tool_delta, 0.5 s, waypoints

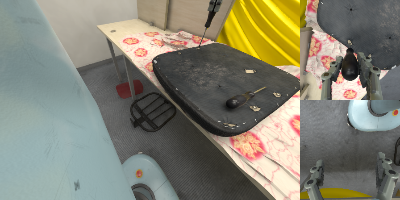R 252 360 -198, 0 100 0, -55 0 83, 104. L 282 90 584, 2 100 3, -56 3 -83, 32. Camera 1078, 0 78 62, 100 0 0

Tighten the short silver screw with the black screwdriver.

R500500500 L500500503500500500491
